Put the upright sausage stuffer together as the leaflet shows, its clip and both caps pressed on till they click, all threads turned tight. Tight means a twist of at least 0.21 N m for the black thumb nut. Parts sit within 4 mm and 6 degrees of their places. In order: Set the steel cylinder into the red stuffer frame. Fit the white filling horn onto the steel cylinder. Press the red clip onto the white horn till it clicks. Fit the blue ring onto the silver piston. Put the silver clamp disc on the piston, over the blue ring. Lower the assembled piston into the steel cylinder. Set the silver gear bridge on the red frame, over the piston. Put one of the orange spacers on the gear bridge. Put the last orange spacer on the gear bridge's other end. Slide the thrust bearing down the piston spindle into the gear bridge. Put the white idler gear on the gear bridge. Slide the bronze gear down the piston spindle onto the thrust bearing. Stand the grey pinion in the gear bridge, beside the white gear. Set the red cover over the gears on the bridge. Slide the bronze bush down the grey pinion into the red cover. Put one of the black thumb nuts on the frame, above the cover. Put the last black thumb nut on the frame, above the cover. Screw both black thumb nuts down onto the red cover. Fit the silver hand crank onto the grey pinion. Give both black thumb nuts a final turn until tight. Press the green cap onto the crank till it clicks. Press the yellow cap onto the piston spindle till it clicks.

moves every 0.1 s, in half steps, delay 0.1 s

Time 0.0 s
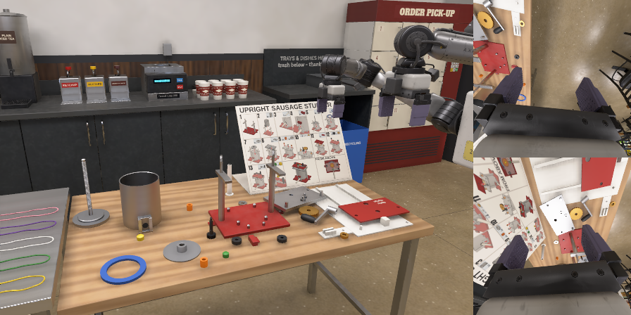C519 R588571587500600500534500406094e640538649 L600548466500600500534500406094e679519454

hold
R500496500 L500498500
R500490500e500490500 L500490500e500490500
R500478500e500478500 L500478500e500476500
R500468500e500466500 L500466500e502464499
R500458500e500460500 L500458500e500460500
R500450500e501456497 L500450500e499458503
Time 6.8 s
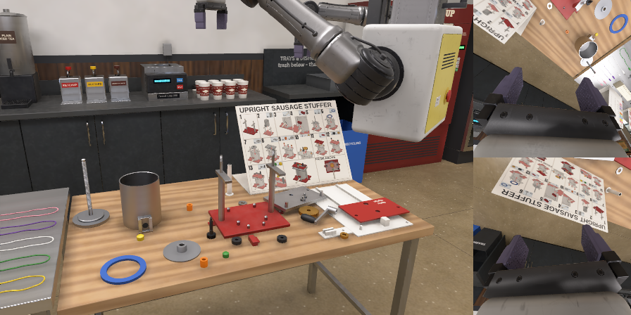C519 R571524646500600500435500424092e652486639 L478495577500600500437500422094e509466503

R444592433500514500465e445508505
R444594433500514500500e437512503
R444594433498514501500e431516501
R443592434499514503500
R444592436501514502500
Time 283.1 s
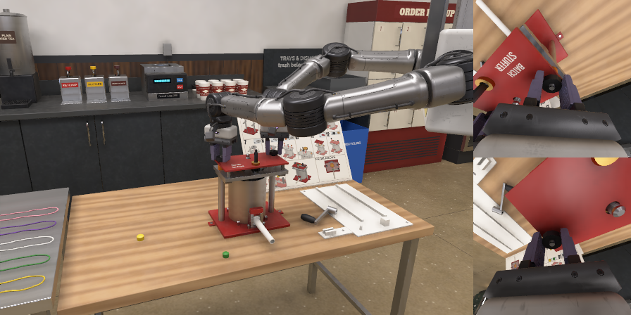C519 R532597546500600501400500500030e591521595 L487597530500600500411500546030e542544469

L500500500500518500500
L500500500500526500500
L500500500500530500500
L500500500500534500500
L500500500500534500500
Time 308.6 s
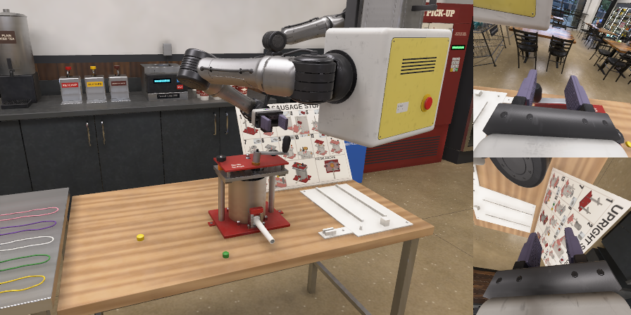C519 R534551602500600500423500564042e613488618 L533568533533510406406500467050e469523524

R508512490498498501460 L462464432562500522500e452402398
R520526483496494500460 L457462442571500526500
R541550467494488501500 L455472487575500525500
R557568450492484502465e529524518 L454480541575500525500
R565582441491480501500e527532519 L452488588576500527500
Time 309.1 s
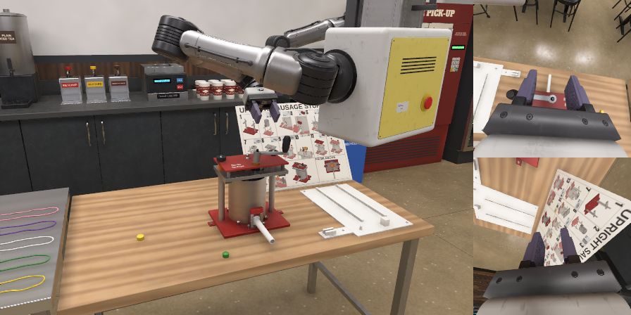C519 R538557598499600498420501560026e615490620 L523560520526564428406500466050e458501498

R559586435489478502500e517540518 L449492614576500527500
R543586424489478504500e499546514 L450492620574500526500
R525580413487478505500e474546506 L453492613568500525500
R505574402487476505500e449550500 L464494589552500518500
R489568395487476505500 L476496558535502512500
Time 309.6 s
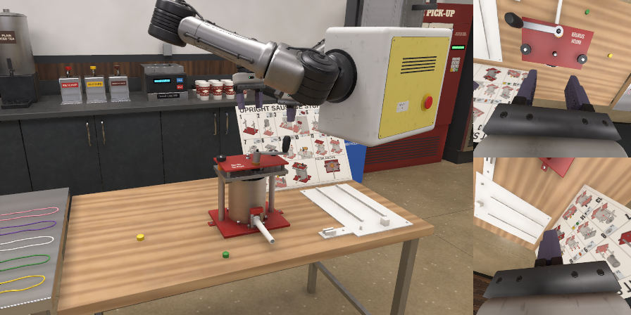C519 R551579579497599488410503543000e617500624 L510557547506599484406500466050e458492491

R478564392488476507500 L488498528517502506500
R474560397490478506500
R475552406490480506500
R475542422491484505500
R481526448494488506500
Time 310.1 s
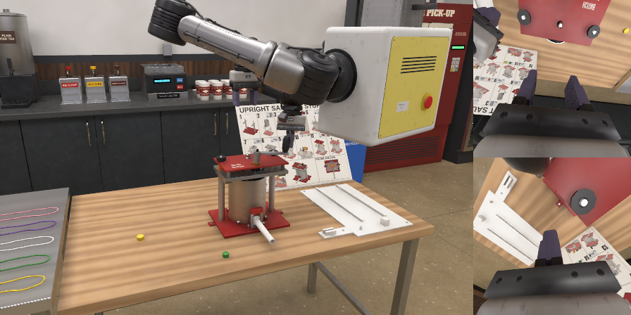C519 R547595552496597477403502524000e597516619 L507556554500600500406500467050e458492491

R490514471e477512488
R496506489498498501500e490502494
Re497498499
hold
hold
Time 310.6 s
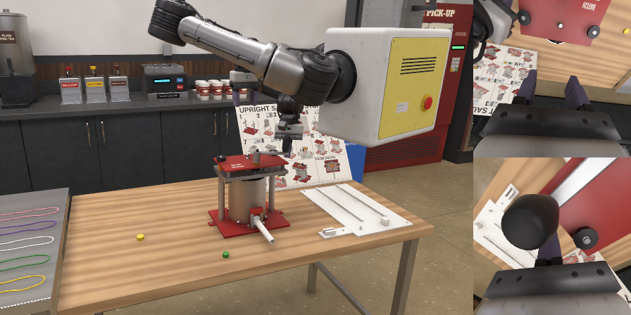C519 R544599544495596474402500518000e590520616 L507556554500600500406500467050e458492491

hold
hold
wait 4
R497500499
R492500498
R489500497503500501500
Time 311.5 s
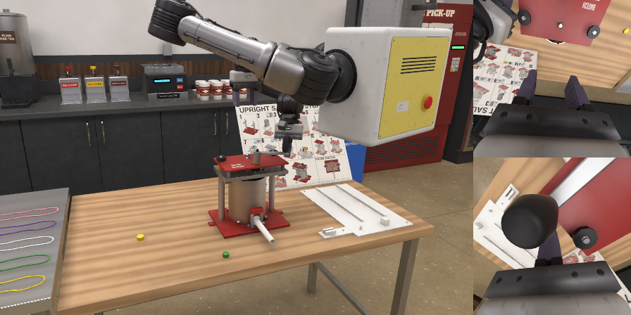C519 R544600544495596474402500518000e590520616 L507557554500600500406500467050e458492491

R491500496
R494500497
R495500499
R495500499
hold
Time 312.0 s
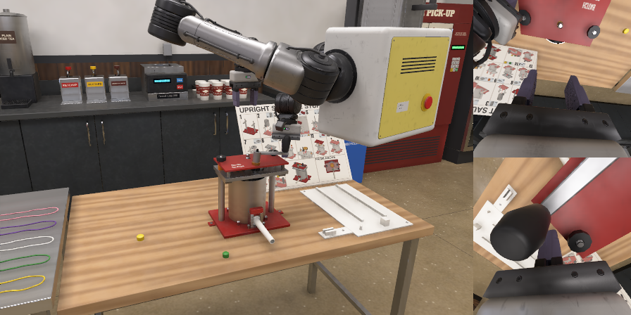C519 R542600544495597475402500518000e588520614 L507557554500600500406500467050e458492491

hold
hold
hold
hold
hold
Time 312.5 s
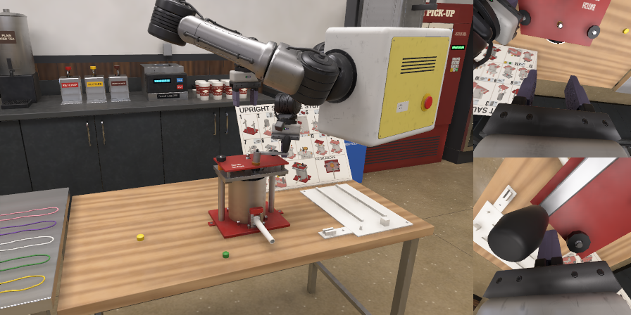C519 R541600544495597475402500518000e588520614 L507557554500600500406500467050e458492491

hold
hold
hold
hold
hold
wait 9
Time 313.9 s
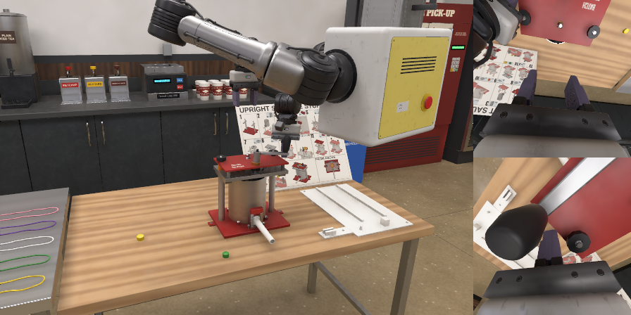C519 R541600544495597475402500518000e588520614 L507557554500600500406500467050e458492491

hold
hold
hold
hold
hold
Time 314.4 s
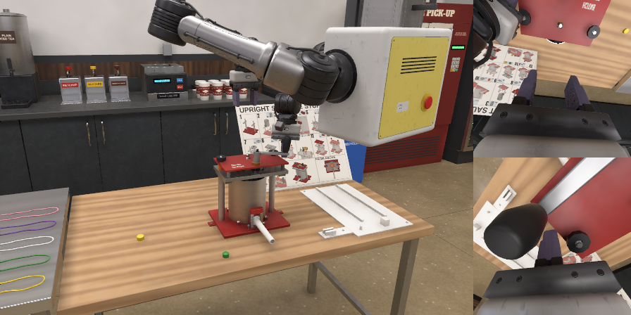C519 R541600544495597475402500518000e588520614 L507557554500600500406500467050e458492491

R497500499497500499500
hold
R497500499
R496500498 L499500498
hold
R494502497
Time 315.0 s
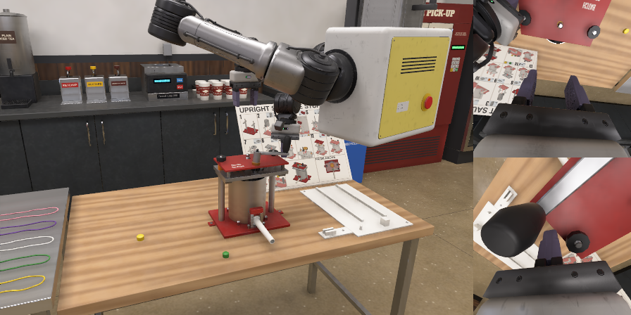C519 R541599544496597474402500518000e588520614 L507557554500600500406500467050e458492491

hold
R494502497
R491502496
hold
R497500499500500500500
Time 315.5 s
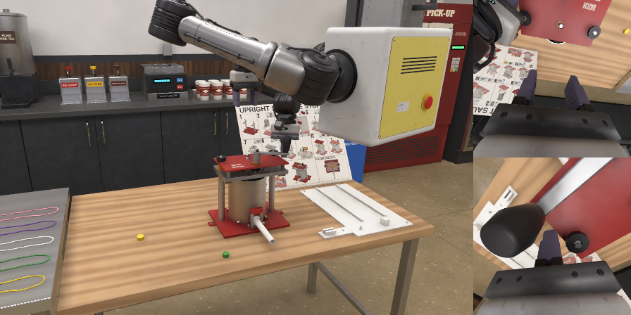C519 R541599544496597474402501518000e588520614 L507557554500600500406500467050e458492491

hold
hold
hold
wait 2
R499502498
R499504498499500503500
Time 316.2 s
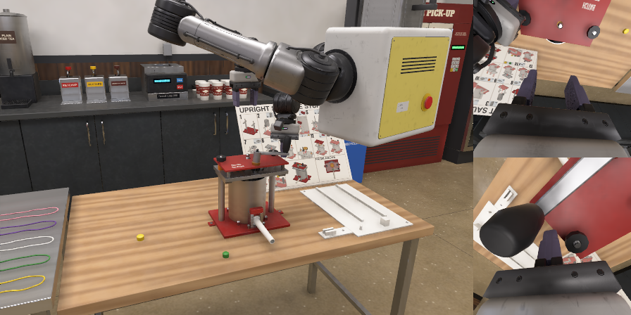C519 R541599544496597474402501518000e588520614 L507557554500600500406500467050e458492491

R503504498
R507506500501500502500
R510510501
hold
R507512500
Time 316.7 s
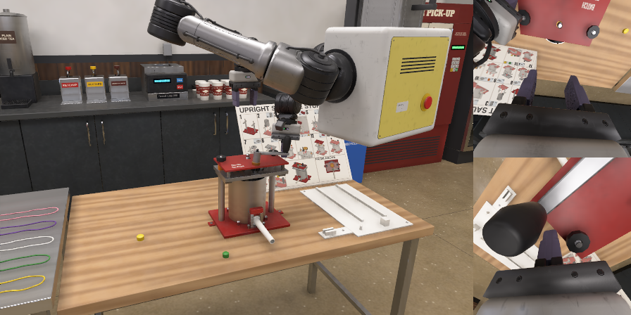C519 R541600544494596474402499518000e589520615 L506556554500600500406500467050e458492491

R504512500
R502512499
hold
R499512498
R498512497
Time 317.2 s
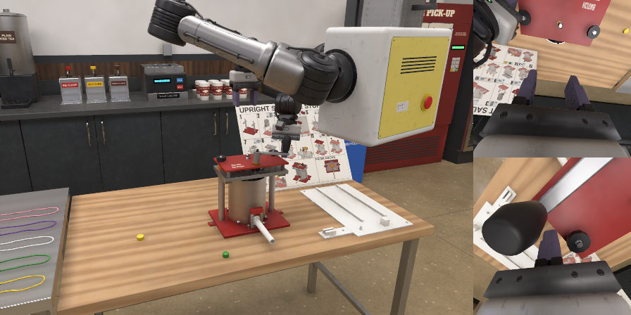C519 R541600544494596474402499518000e589521615 L507557554500600500406500467050e458492491

R496512498
R495512496502502499500
hold
R499500498500500500500
hold
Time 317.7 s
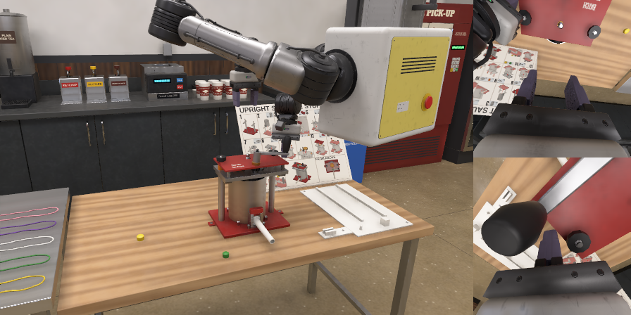C519 R541600544494596474402499518000e589521615 L507557554500600500406500467050e458492491

hold
hold
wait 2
R503502501
R506502503501500497500
R512502505502500496500
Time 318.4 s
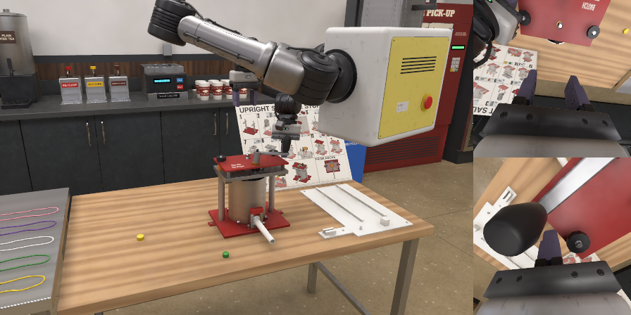C519 R542600544495596474402499518000e589521615 L507557554500600500406500467050e458492491

R512502505
R508504502
R504508502
R503510501
R500508500
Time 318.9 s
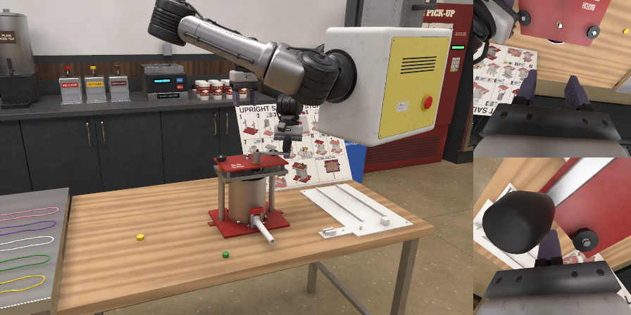C519 R544601544496597475402500518000e590521615 L507557554500600500406500467050e458492491

R497506499
R495504499
R494502497
R492500498
R493500500
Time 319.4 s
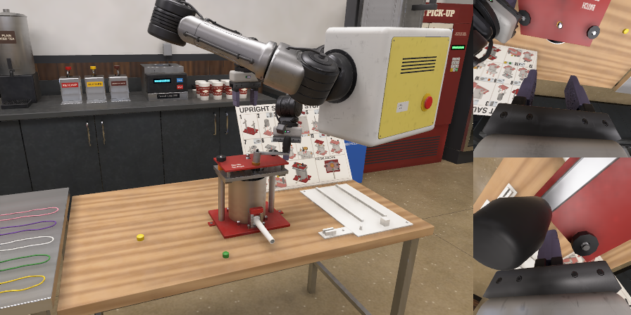C519 R543602544496597475402500518000e589522615 L507557554500600500406500467050e458492491

R495500499
hold
R496500498
hold
R496500498
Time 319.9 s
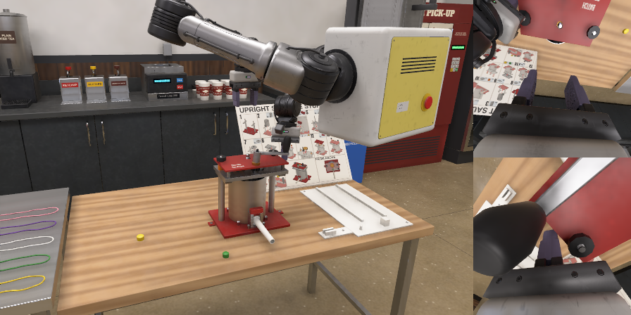C519 R541602544496597475402500518000e588522614 L507557554500600500406500467050e458492491

R495500499
R494500497
hold
R492500498
R491500496
R491500496
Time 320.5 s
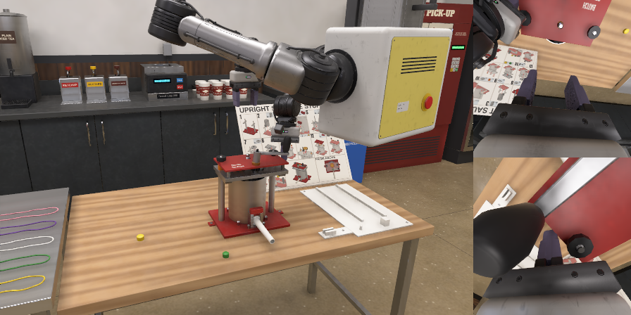C519 R541602544496597475402501517000e588523614 L507557554500600500406500467050e458492491

R491500496
R488500495
hold
hold
hold
R494500497 L489512490500506500492
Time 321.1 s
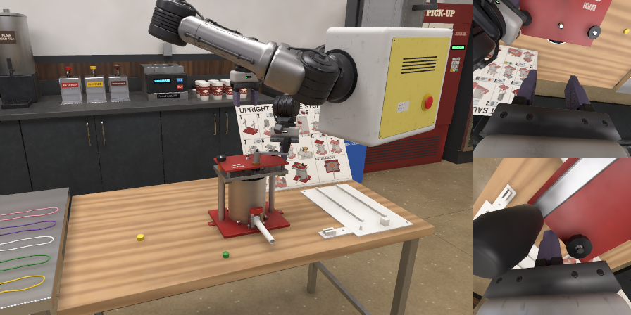C519 R541602543497597475401501517000e587523614 L507557554500600500406500467050e458492491

R497500499 L480528477500512500500
R505500501 L466554458500522500500
R515500505 L454574446500532500500
R529498511e522490513 L449588437500538500500
R540494516502500499540e529484518 L450588434501540502500
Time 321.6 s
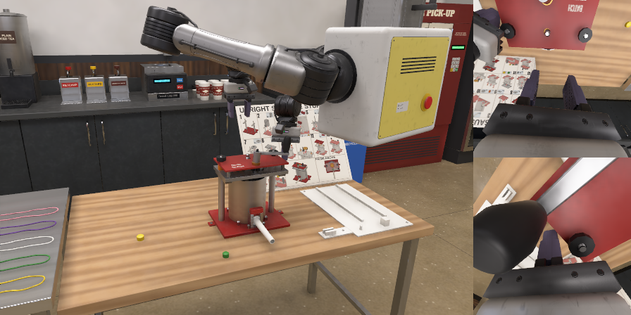C519 R542602544496597475402500517000e589523615 L500567546501600500402500482042e454500483

R535486516504500500540e524478514 L451586436501538502500e484548426
R520478514504500500540e517476506 L454580441500536500500e490542436
R493466509506500499540e498466497 L465556456500526500500
R473462505508500498539 L478536474500516500500
R461466500508500498500 L489516490
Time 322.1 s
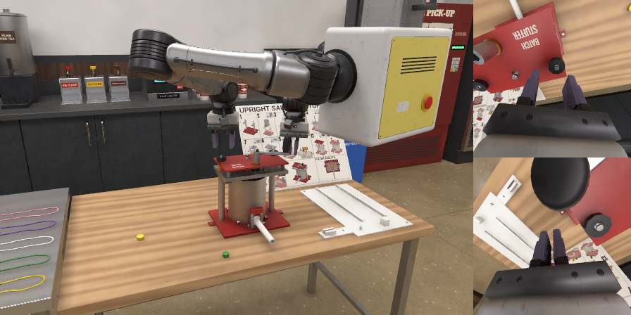C519 R548597547496597478402500518013e593516617 L489588531501600500401501514042e450512465

R454476497508500498500 L496504498
R448484494508500498500
R447490492506500499500
R456494493504500500500
R472496496503500501500
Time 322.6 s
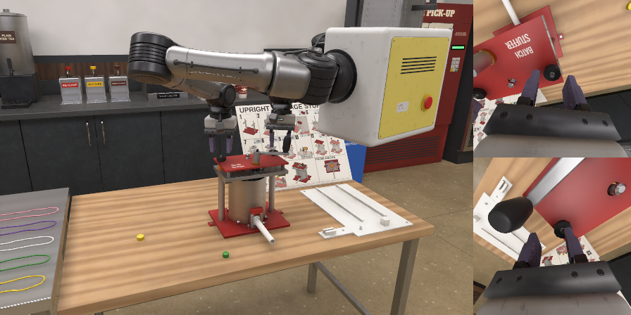C519 R536591546498599485402501518043e584512611 L487590530500600500401500517042e450513464

R486498499
hold
R500500500
hold
L500502500
R500506500 L500506500
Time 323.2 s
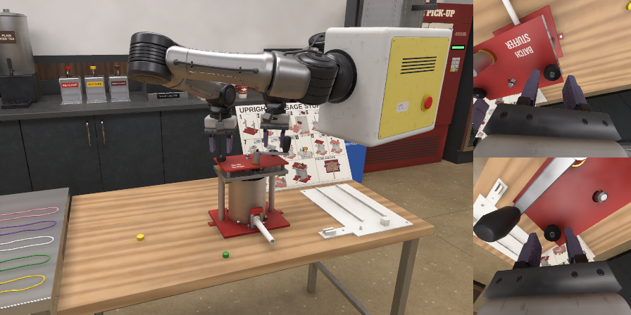C519 R532591546498599486402500518043e582512609 L487590530500600500401500517042e450513464

R500514500 L500510500e499516498
R500524500502500499500 L500518500499502503500e496528498
R502528499 L500526500
R501524502 L500526500
R501516502 L500524500
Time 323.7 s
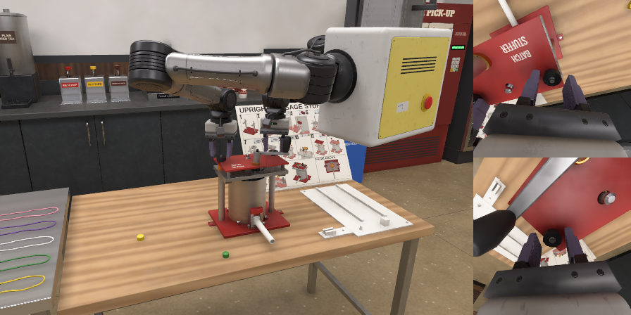C519 R532596546498599487402501518043e581514609 L487594530499600500402499518042e450517464

R500506500 L500516500
L500510500
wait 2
R500500500500500500460 L500500500500500500460
R500500500500500500460 L500500500500500500460
R500500500500500500460 L500500500500500500460
hold
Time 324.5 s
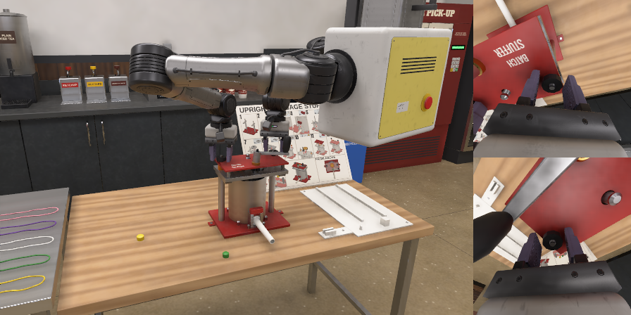C519 R532597546498599487402500518043e581516609 L487597530499600500402499518042e450519465

R500500500500500500460
L500500500500500500464
hold
hold
R500500500500498500500 L500500500500498500500
R500500500500492500500 L500500500500492500500
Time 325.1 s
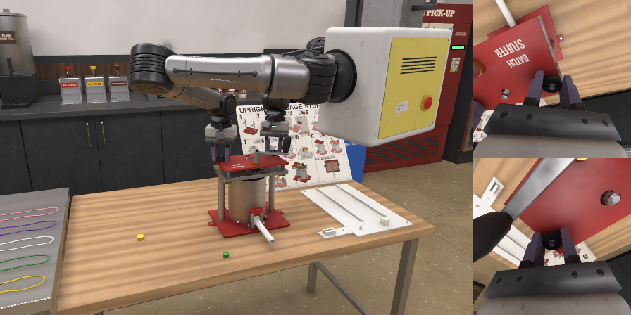C519 R532597546498599487402500518030e581516609 L487597530499600500402499518031e450519465

R500500500500482500500e495494496 L500500500500484500500
R502500499500470500500 L500500500500472500500
R502500499500462500500 L500500500500464500500
R502500499500458500500 L500500500500458500500
R502500499500458500500 L500500500500458500500
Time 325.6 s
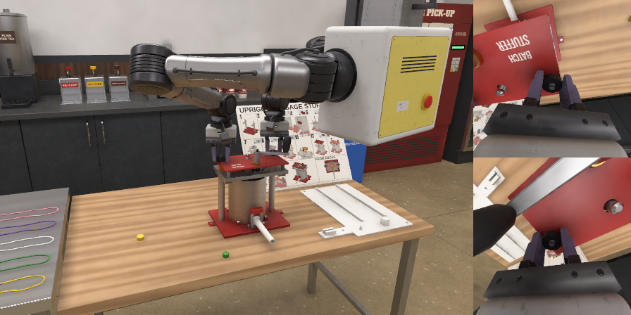C519 R532597546501599487400500497030e580516608 L487597530499600500400499499030e450520465

R502500499500460500500 L500500500500458500500
R500500500500460500500 L500500500500458500500
R500500500500460500500 L500500500500458500500
R500500500500462500500 L500500500500460500500e500498500
R500500500500462500500 L500500500502460499500
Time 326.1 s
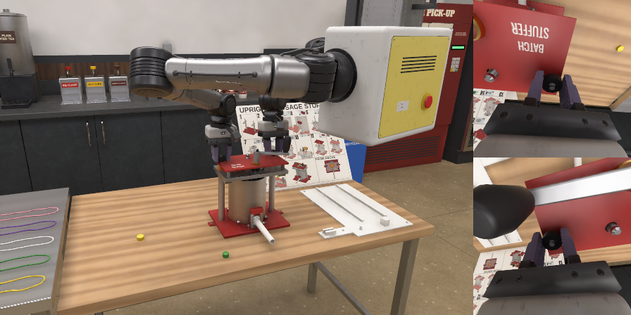C519 R532597546505599487406500465030e579517608 L487597530500600499406499466030e450521464

R500500500500464500500e495494496 L500500500500462500500
R500500500500470500500 L500500500500468500500
R500500500500478500500 L500500500500478500500
R500500500500488500500 L500500500500488500500
hold
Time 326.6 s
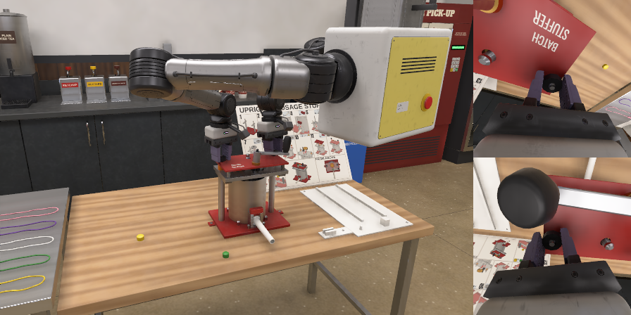C519 R532597546508599489420500440030e578517606 L487597530500600499420499440030e450521464

hold
R500500500500500500513
hold
hold
hold
hold
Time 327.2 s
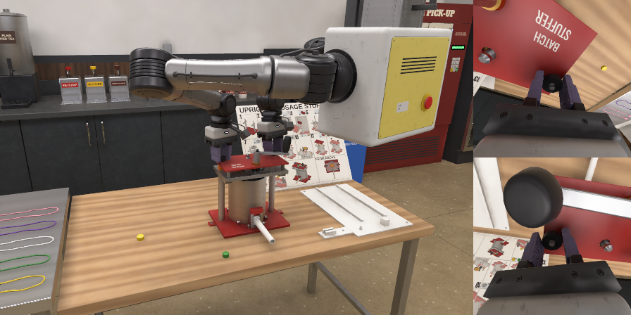C519 R532597546508599489421500438043e578517606 L487597530500600499421499439030e450521464

hold
R500498500
R500492500
R502484499
R509472499500504500500
R521464499499512498500
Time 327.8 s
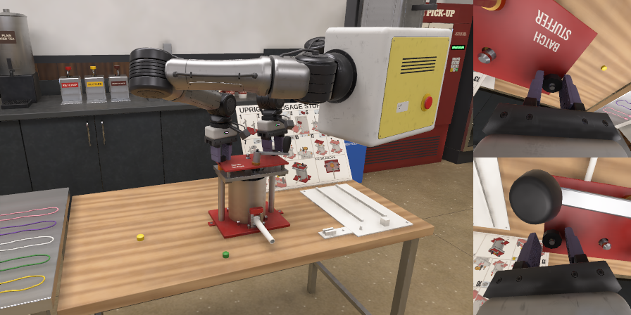C519 R532595546508599489421500438043e578516606 L487597530500600499421499439030e450521464

R545468497497526499500
R565480496496540500460
R574496496493552500460
R570510493490558499460
R545530490490562499500e532520523
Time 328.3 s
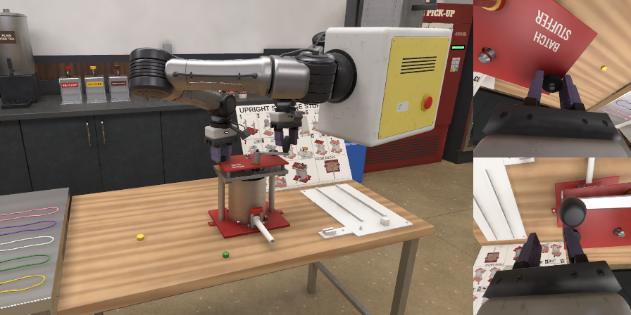C519 R545589545505599485407498462043e587511613 L487597530500600499421499439030e450521464

R516542488489560497500e514534512
R497540490492544498500
R488528495495528499463
R485522497496520498500
R485522497496518498500
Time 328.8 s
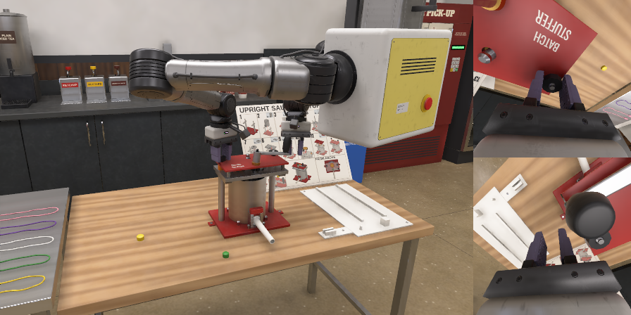C519 R549598543497597476400499508015e591519616 L487597530500600499421499439030e450522464

R486516499497514499500
R485508502498508501500
R483506503500504500500
R483506503500504500500
R480502502
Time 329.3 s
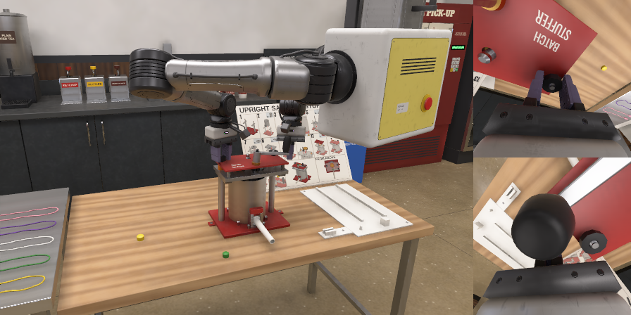C519 R545602543496597475401500517000e590523615 L487597530500600499421499439030e450522464

R480500502
R484500500
R487500498
R491500496
R491500496
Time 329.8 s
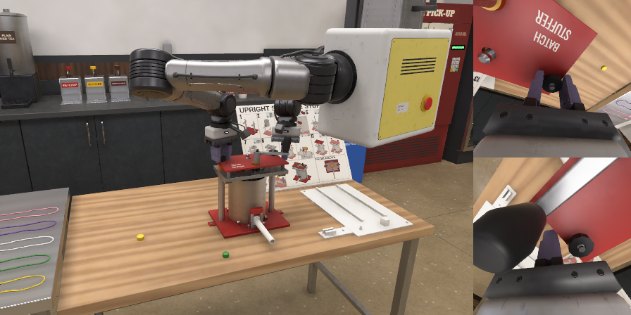C519 R541602543496597475402500518000e588523614 L487597530500600499421499439030e450522464

R491500496
R491500496
hold
hold
R491500496 L500500500500488500500
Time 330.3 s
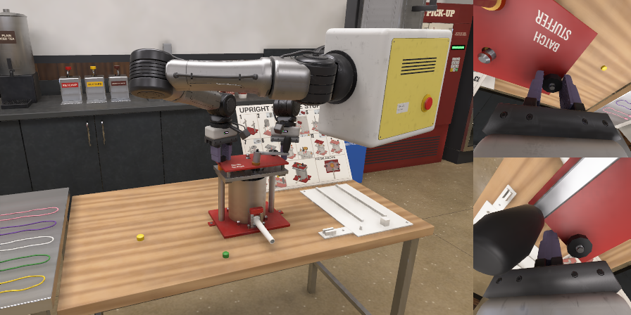C519 R541602543496597475402501517000e588523614 L487597530500600499421499439030e450522464

L500500500502474499500
R489500497 L500500500502460499500e500496500
R488500495 L500500500502448499500
L500500500503442501500
R488500495 L502500499503442501500
